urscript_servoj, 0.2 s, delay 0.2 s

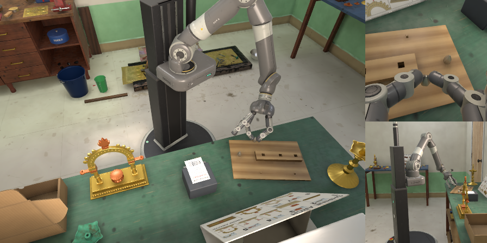R joints -38 38 -12 122 123 -52 71, 563 22 83, 39 -64 -66, -84 -54 3, 8, tips 0 -17 175, 30 102 174, 0 14 178, -30 95 176. Torso joints 726. Base. Camera 911 -705 960, -53 44 -72, 64 77 -1
servoj([-0.6592, 0.6576, -0.2155, 2.1249, 2.1500, -0.9018, 1.2309])
rq_move(242)
set_thumb([0.000, -0.017, 0.175])
set_index([0.030, 0.102, 0.174])
set_middle([0.000, 0.014, 0.178])
set_ring([-0.030, 0.095, 0.176])
set_torso([0.726])
set_base([0.000, 0.000, 0.0000])

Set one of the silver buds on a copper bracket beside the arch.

servoj([-0.5852, 0.5494, -0.2839, 2.2407, 2.1548, -0.8917, 1.2122])
rq_move(255)
set_thumb([0.000, -0.008, 0.172])
set_index([0.030, 0.107, 0.171])
set_middle([0.000, -0.001, 0.172])
